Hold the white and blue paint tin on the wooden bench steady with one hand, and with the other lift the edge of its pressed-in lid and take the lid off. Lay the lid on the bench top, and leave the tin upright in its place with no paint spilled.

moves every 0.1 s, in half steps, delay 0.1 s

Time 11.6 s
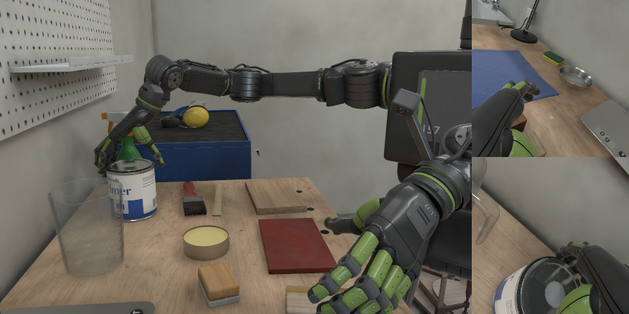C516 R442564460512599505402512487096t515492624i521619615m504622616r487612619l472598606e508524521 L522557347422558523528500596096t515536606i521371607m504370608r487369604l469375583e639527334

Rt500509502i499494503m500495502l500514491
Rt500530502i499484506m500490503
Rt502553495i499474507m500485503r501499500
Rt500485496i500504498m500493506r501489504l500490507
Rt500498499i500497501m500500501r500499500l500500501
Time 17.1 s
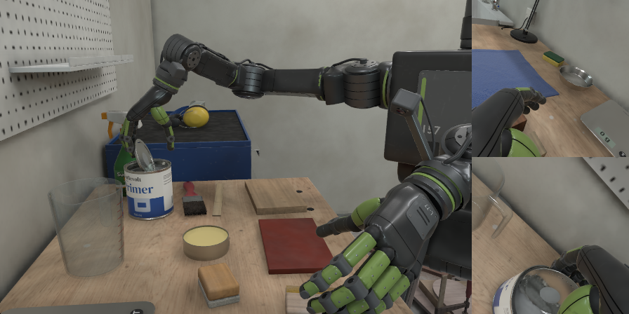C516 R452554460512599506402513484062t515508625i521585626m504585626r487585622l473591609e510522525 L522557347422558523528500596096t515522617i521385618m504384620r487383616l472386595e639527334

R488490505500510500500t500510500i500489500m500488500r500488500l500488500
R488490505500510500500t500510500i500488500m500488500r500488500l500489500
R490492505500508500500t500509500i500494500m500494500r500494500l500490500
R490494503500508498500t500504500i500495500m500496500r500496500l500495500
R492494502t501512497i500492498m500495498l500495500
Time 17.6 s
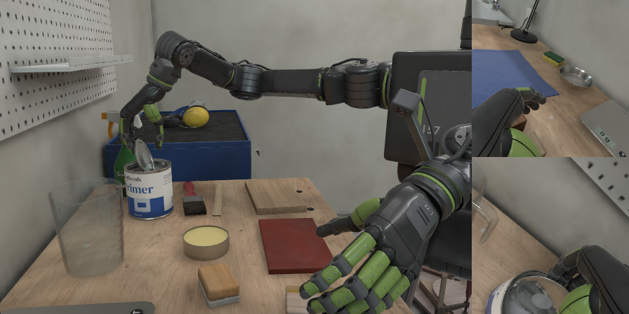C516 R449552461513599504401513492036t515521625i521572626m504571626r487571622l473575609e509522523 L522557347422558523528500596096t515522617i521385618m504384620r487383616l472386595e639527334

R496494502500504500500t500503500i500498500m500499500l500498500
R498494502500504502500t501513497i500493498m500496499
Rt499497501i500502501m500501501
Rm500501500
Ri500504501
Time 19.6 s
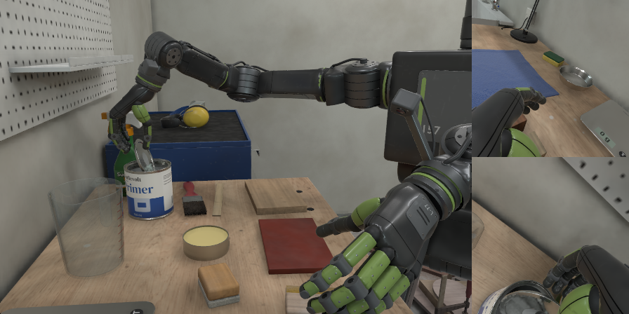C516 R443553461514599504401514495030t515524624i521569625m504569625r487570622l473572609e507523519 L522557347422558523528500596096t515522617i521385618m504384620r487383616l472386595e639527334

R494498500
R492500500
R492500500
R494502500
R494502500
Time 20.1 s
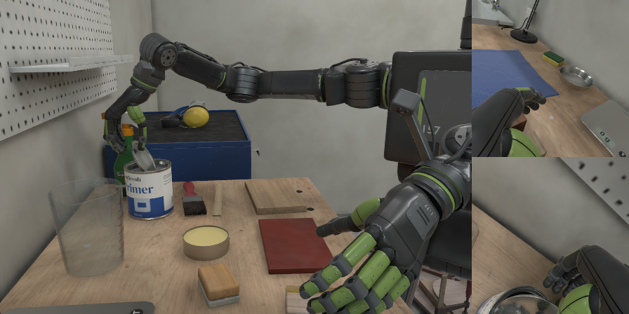C516 R440553462514599504401514495030t515524624i521569625m504569625r487570622l473572609e506524517 L522557347422558523528500596096t515522617i521385618m504384620r487383616l472386595e639527334

R494502500
R494502500
R494502500
R494502500
R494502500
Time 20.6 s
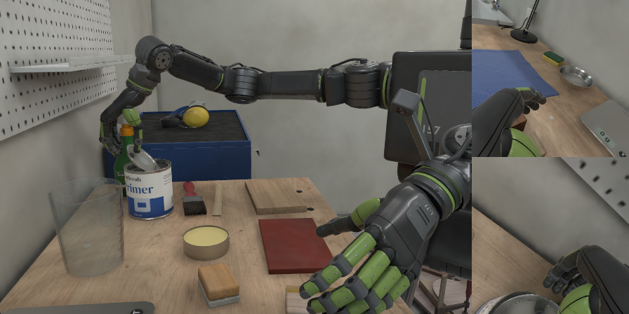C516 R438555462514599504401514495030t515524624i521569625m504569625r487570622l473572609e505524516 L522557347422558523528500596096t515522617i521385618m504384620r487383616l472386595e639527334

R494502500
R496502500
R498500500
R500498500
hold
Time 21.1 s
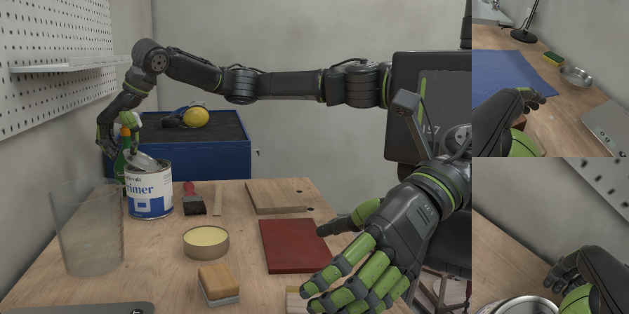C516 R436556462514599504401514495030t515524624i521569625m504569625r487570622l473572609e505524515 L522557347422558523528500596096t515522617i521385618m504384620r487383616l472386595e639527334

R502498500
hold
hold
hold
hold
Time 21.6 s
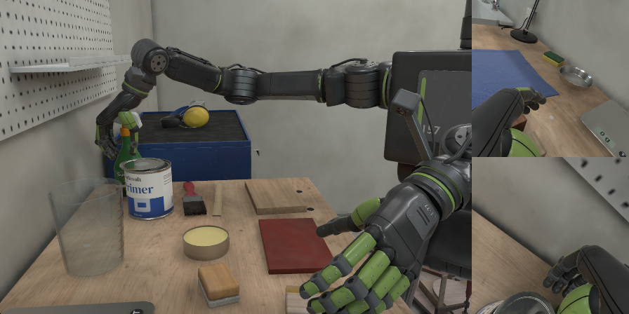C516 R436556461514599504401514495030t515524624i521569625m504569625r487570622l473572609e505524515 L522557347422558523528500596096t515522617i521385618m504384620r487383616l472386595e639527334

hold
hold
hold
hold
R506492502
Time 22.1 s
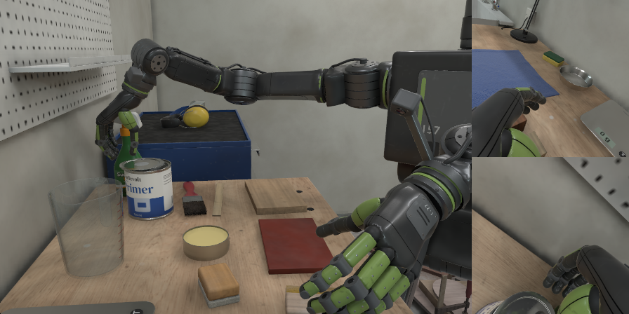C516 R436556461514599504401514495030t515524624i521569625m504569625r487570622l473572609e505524515 L522557347422558523528500596096t515522617i521385618m504384620r487383616l472386595e639527334

R510490501500500502500
R516488501498500506500
R524486503499498512500
R532488506497498520500
R537490508494498528500
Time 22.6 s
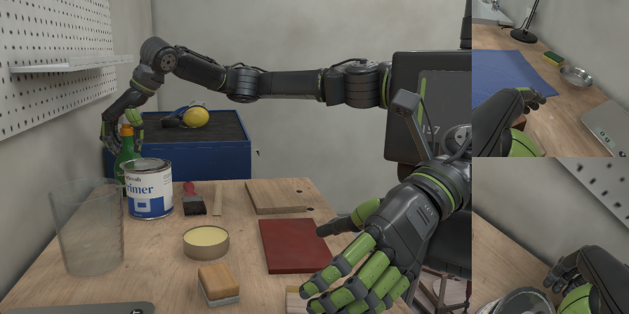C516 R440554462505600503400505494030t515524624i521569625m504569625r487570622l473572609e508523521 L522557347422558523528500596096t515522617i521385618m504384620r487383616l472386595e639527334

R539494508494496528500
R536496506496496526500
R528498502495498520500
R520498501497498514500
hold
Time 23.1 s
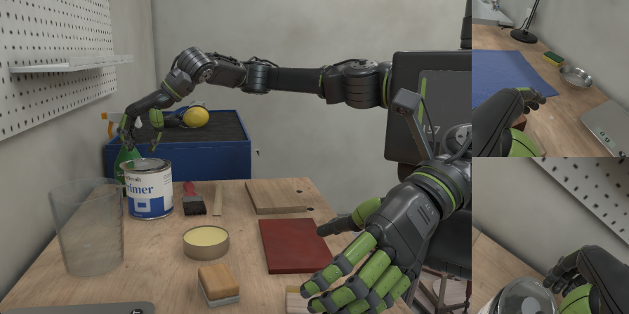C516 R446553463484599499402484492030t515524624i521569625m504569625r487570622l473572609e515520532 L522557347422558523528500596096t515522617i521385618m504384620r487383616l472386595e639527334

hold
hold
hold
Rt506502501i501506501m500501501
Rt531517497i502527499m500512503r500507501l499501500
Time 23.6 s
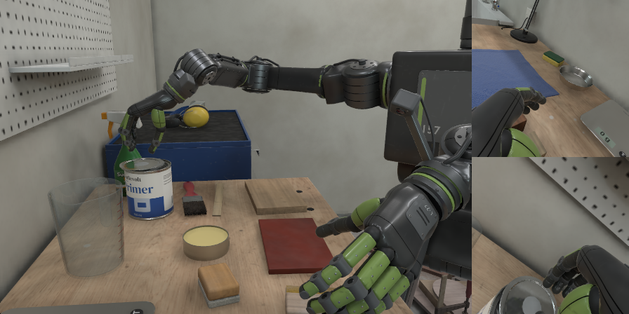C516 R447554463483598499402483492030t516524624i521570626m504569625r487570622l473572609e516519533 L522557347422558523528500596096t515522617i521385618m504384620r487383616l472386595e639528334

Rt549537483i504554488m499547501r499524502l497509500
Rt546554466i505561476m500566489r497553493l492529493
Rt518561456i503543477m500562479r496562479l490540485
Rt491549462i502521485r496548475l492537481
Rt488526480i501509491r499517489l496521485
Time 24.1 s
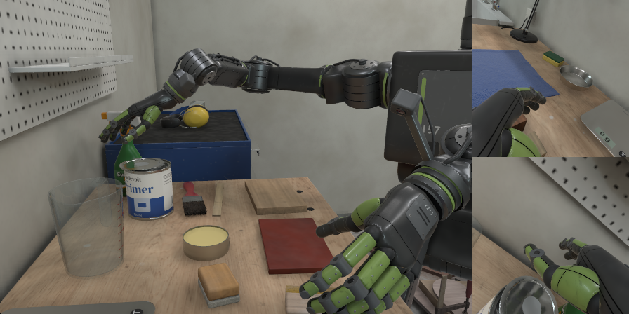C516 R447554463483599499402483492032t567594581i526638603m504643611r483635607l462611597e516519533 L522557347422558523528500596096t515522617i521385618m504384620r487383616l472386595e639527334

Rt492508494i499501500m500506495r500505496
Rt499491507i493476518m500483510r500489509l499501498
Rt493477513i490444527m500429514r502448517l502478511
Rt481463512i492419521m502401482r506410493l510439505
Rt469455500i498428506m502420455r507417460l515424477
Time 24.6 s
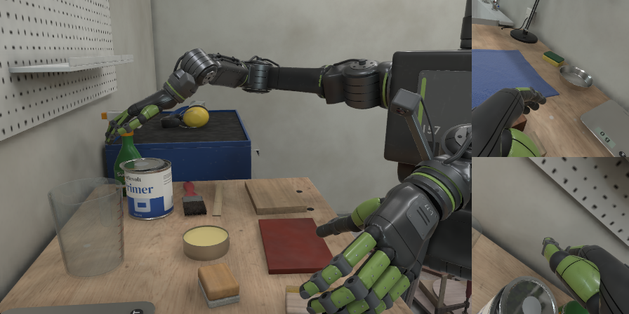C516 R447554463483599499402483492000t554588586i518605624m503602625r484608620l463606600e516519533 L522557347422558523528500596096t515522617i521385618m504384620r487383616l472386595e639527334

Rt473463494i501458497m503464453r503453447l512446457
Rt482478494i501485497r501487469l508480465
Rt490489498i500498499r501498488
Rt494498497r500500495l501500495
Rt497498498
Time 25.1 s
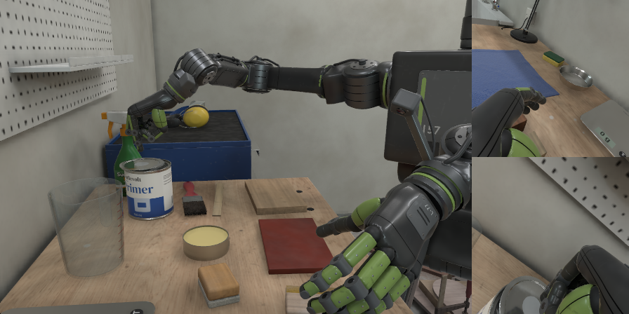C516 R447554463483598499402483492000t523545583i517548625m506544575r490540569l478538563e516519533 L522557347422558523528500596096t515522617i521385618m504384620r487383616l472386595e639527334

R504500500t499499498i500499500
R504502500i500498500
R504506502i500499500l500500499
R502506502i500501500
R502506500
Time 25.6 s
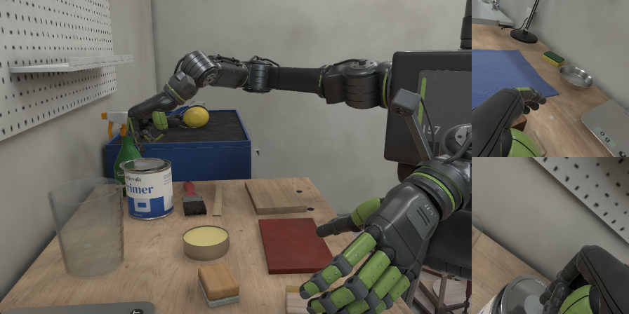C516 R447555463483599499402483491000t521544581i517547624m506544575r490540566l478538560e517519534 L522557347422558523528500596096t515522617i521385618m504384620r487383616l472386595e639527334

R502506500
R504506500
R504506500i500502501
R504506500
R502506502
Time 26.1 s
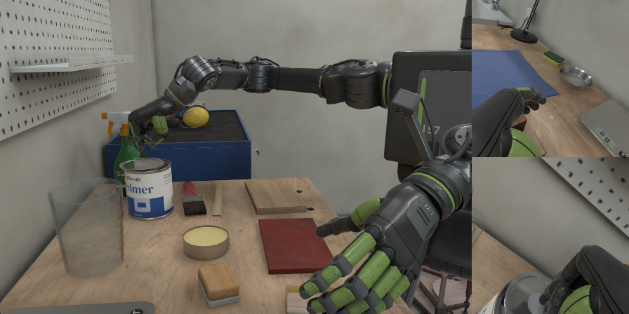C516 R447557463483598499402483492000t521544581i518546624m506544575r490540566l478538559e517519534 L522557347422558523528500596096t515522617i521385618m504384620r487383616l472386595e639527334

R502506502
R504506500
R504506500
R502504500
R502502500
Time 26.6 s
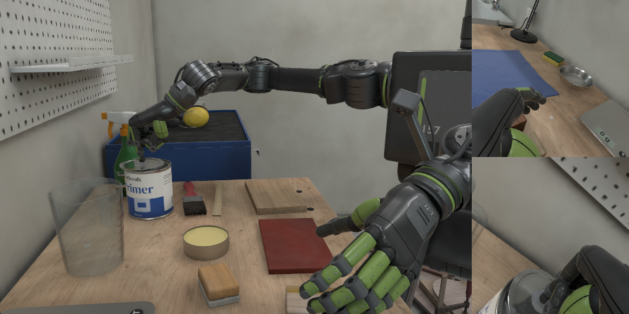C516 R447560463483599499402483492000t521544581i518548625m506544575r490540566l478538559e517519534 L522557347422558523528500596096t515522617i521385618m504384620r487383616l472386595e639527334

hold
hold
hold
hold
hold
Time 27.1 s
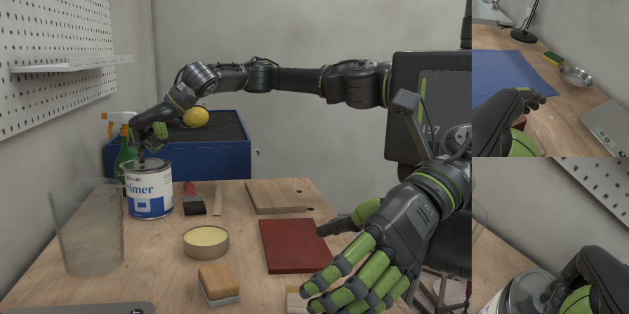C516 R447560463483599499402483492000t521544581i518548625m506544575r490540566l478538559e517519534 L522557347422558523528500596096t515522617i521385618m504384620r487383616l472386595e639527334

hold
hold
hold
R504498502
R504500502
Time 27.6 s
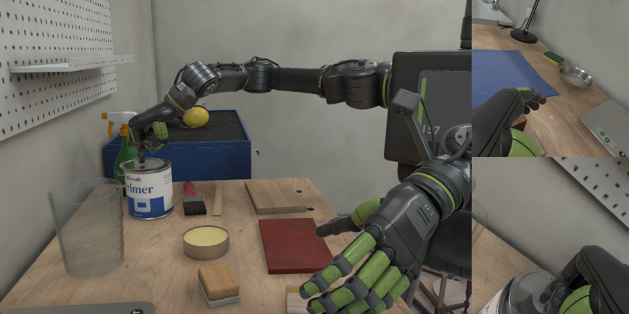C516 R447560463483599499402483492000t521544581i518548625m506544575r490540566l478538559e517519534 L522557347422558523528500596096t515522617i521385618m504384620r487383616l472386595e639527334

hold
R504500500
Ri499500500
R506502500
R508500500
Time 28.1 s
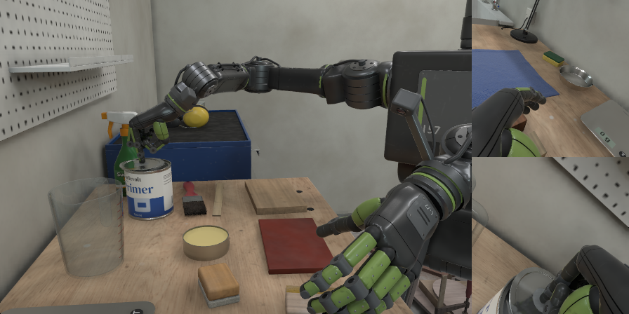C516 R447561463483598498402482492000t521544581i517548625m506544575r490540566l478538559e517519534 L522557347422558523528500596096t515522617i521385618m504384620r487383616l472386595e639527334

R510500501
R510500501
R510500501
R512500499
R512500499i500498499
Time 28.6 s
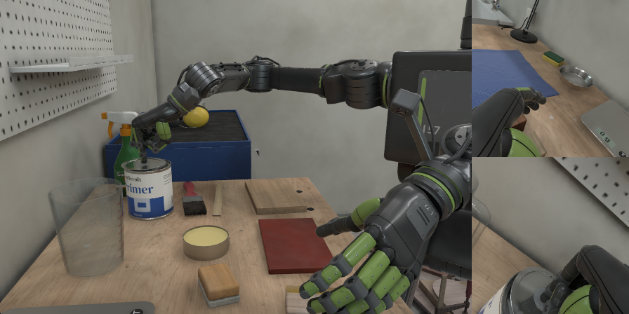C516 R448561463483598499402482492000t521544581i517549625m506544575r490540566l478538559e517519535 L522557347422558523528500596096t515522617i521385618m504384620r487383616l472386595e639528334

R512500499
R510498499
hold
R504500502i499501501
R504500502
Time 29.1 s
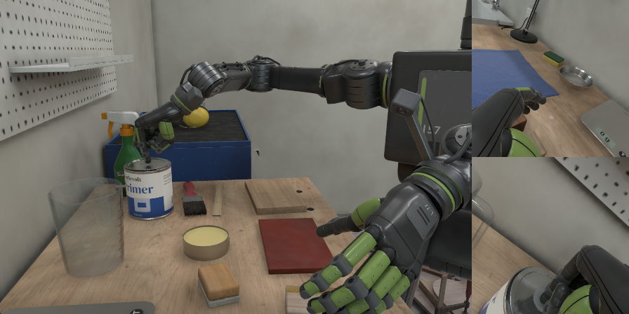C516 R450561463483598498402483492000t521544581i517547624m506544575r490540566l478538559e518519535 L522557347422558523528500596096t515522617i521385618m504384620r487383616l472386595e639528334

Ri499500500
Ri500499500
hold
hold
hold
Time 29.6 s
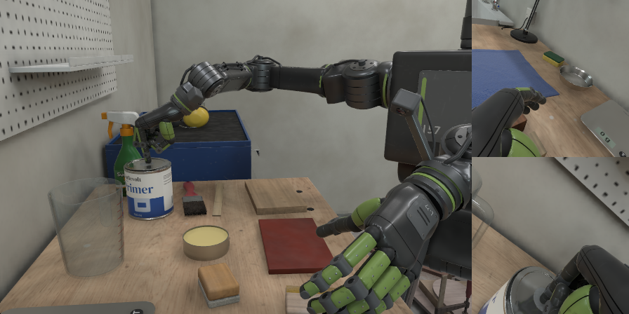C516 R450561463483598498402483492000t521544581i517547624m506544575r490540566l478538559e518519535 L522557347422558523528500596096t515522617i521385618m504384620r487383616l472386595e639527334

Ri499500500
hold
hold
hold
hold
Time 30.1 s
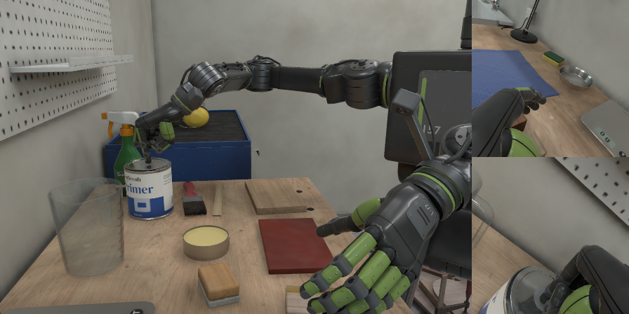C516 R450561463483598498402483492000t521544581i517547624m506544575r490540566l478538559e518519535 L522557347422558523528500596096t515522617i521385618m504384620r487383616l472386595e639527334

R504498500
R506500500i500501500
hold
R506498500
Ri499502501
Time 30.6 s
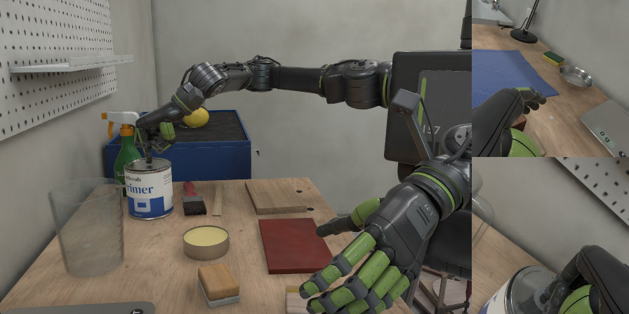C516 R451561463483598499402483492000t521544581i517547624m506544575r490540566l478538559e518519535 L522557347422558523528500596096t515522617i521385618m504384620r487383616l472386595e639528334

Ri500501500
Ri499502501
R502498502i499503501
Ri499503501
Ri499503501
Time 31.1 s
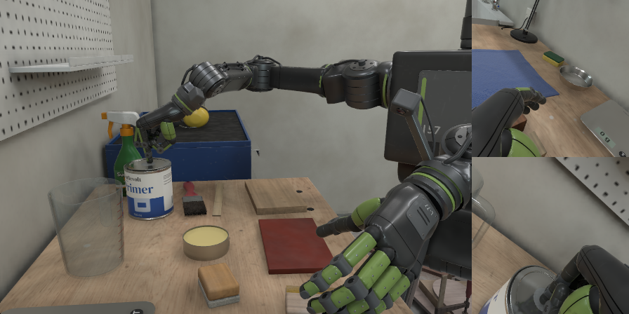C516 R451561463483599499402483492000t521544581i517547624m506544575r490540566l478538559e518519535 L522557347422558523528500596096t515522617i521385618m504384620r487383616l472386595e639528334

R502502500
R502508502i499502501
R504514502
R506520502i499503501
R506524502
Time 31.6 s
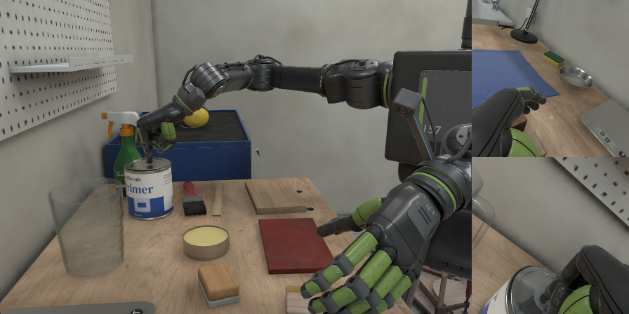C516 R451561463481598498402481492000t521544581i517548624m506544575r490540566l478538559e518518536 L523557347421558523528500596096t515522617i521385618m504384620r487383616l472386595e639527334

R504528504i499503501
R504532504
R502534504
R502536504i500501500
hold
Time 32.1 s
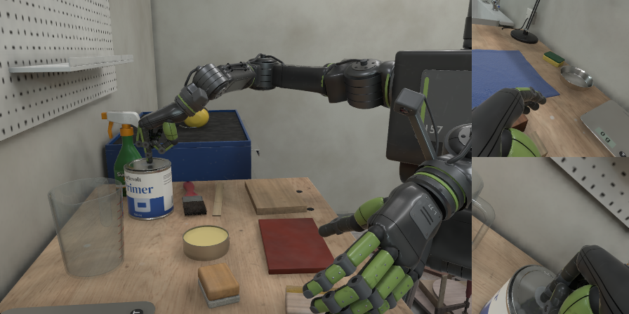C516 R452561463480598497402480492000t521544581i517549625m506544575r490540566l478538559e519518536 L523557347421558523528500596096t515522617i521385618m504384620r487383616l472386595e639528334

R502538504i499500500
Ri500497499
R502540504
Ri500499500
Ri500499500
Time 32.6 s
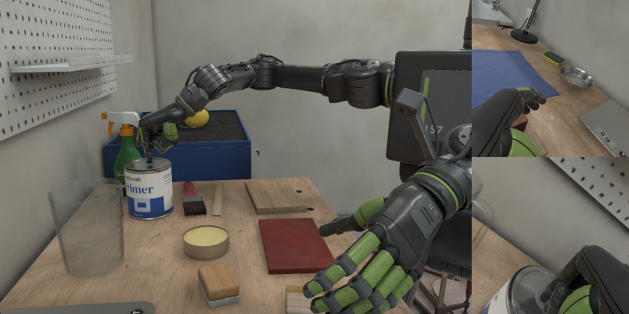C516 R452561463479598497403479492000t521544581i517549625m506544575r490540566l478538559e519518536 L523557347421557523528500596096t515522617i521385618m504384620r487383616l472386595e639528334

Ri500499500
Ri500498499
hold
hold
hold
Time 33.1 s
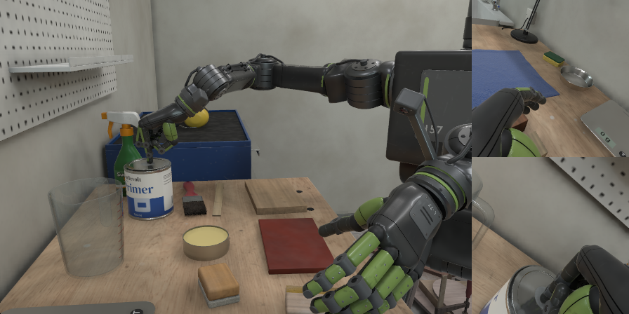C516 R451561463479598497403479492000t521544580i517548624m506544575r490540566l478538559e519518536 L523557347421558523528500596096t515522617i521385618m504384620r487383616l472386595e639528334

hold
hold
hold
hold
hold
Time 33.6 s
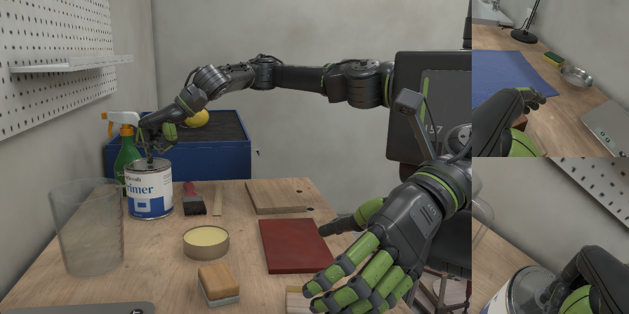C516 R451561463479598497402479492000t521544581i517548624m506544575r490540566l478538559e519518536 L523557347421558523528500596096t515522617i521385618m504384620r487383616l472386595e639528334

hold
hold
hold
hold
Ri500501500
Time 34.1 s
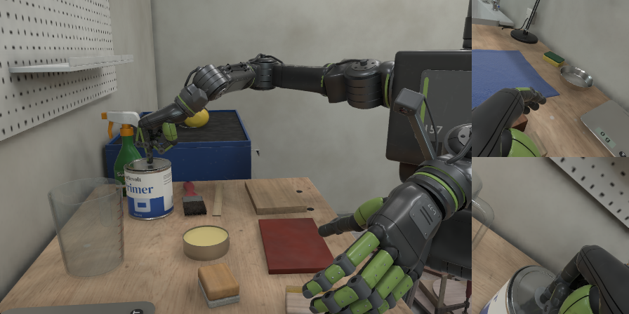C516 R451561463479598497402479492000t521544581i517548624m506544575r490540566l478538559e519518536 L523557347421558523528500596096t515522617i521385618m504384620r487383616l472386595e639528334

hold
hold
hold
hold
hold
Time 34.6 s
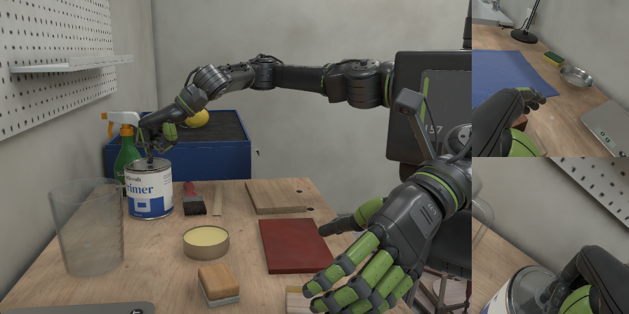C516 R451561463480598497402479492000t521544581i517548624m506544575r490540566l478538559e519518536 L523557347421558523528500596096t515522617i521385618m504384620r487383616l472386595e639528334

Ri500501500
Ri499502500
hold
Ri499503500
hold
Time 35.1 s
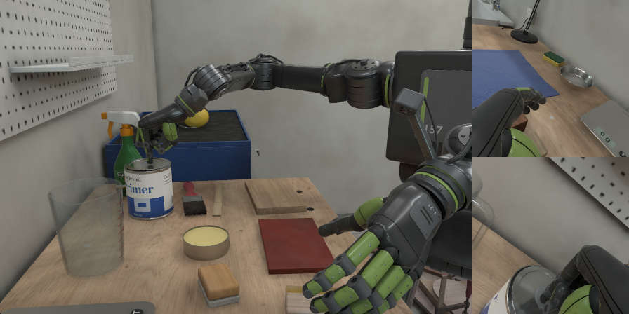C516 R451561463480598497402479492000t521544581i517548624m506544575r490540566l478538559e519518536 L523557347421558523528500596096t515522617i521385618m504384620r487383616l472386595e639528334

Ri499504500
hold
Ri499504501
Ri499505501
Ri499505501
